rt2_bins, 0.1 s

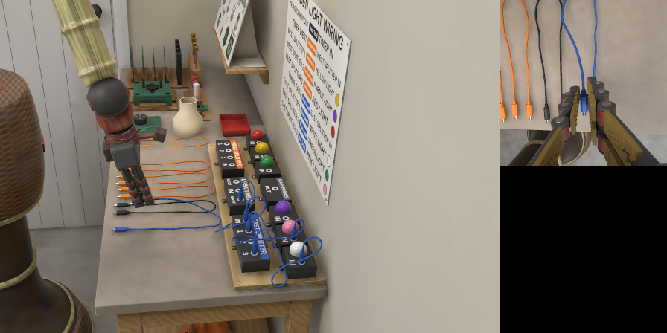R 407 -408 91, 22 9 -97, -19 -97 -13, 10. Base. Camera 234 -1509 831, 32 80 -51, 94 -34 5

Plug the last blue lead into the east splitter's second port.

0 142 114 136 125 111 125 242 128 128 128
